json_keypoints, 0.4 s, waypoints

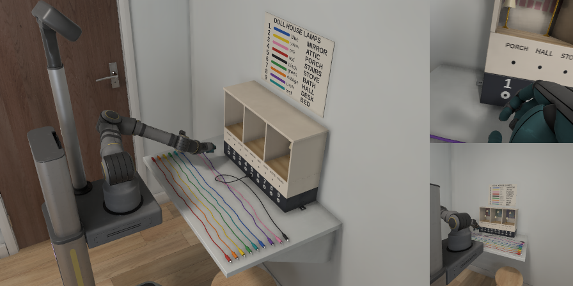R 532 239 59, 27 52 -81, 94 -32 11, 8, tips 15 25 90, 15 54 91, 5 36 62. Base. Camera -234 -1272 1189, 40 74 -54, 88 -47 0
{"arm": {"points": [499.3, 177.3, 156.6, 518.9, 243.7, 57.6, 545.2, 234.7, 60.7], "thumb": [14.5, 24.7, 90.1], "index": [15.1, 54.0, 91.2], "middle": [5.1, 36.4, 62.4]}, "base": [0.0, 0.0, 0.000]}

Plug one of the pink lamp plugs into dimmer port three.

{"arm": {"points": [507.8, 269.4, 119.9, 512.5, 335.9, 19.2, 540.1, 336.2, 24.6], "thumb": [14.4, 24.5, 90.1], "middle": [5.0, 36.6, 62.2]}, "base": [0.0, 0.2, 0.000]}
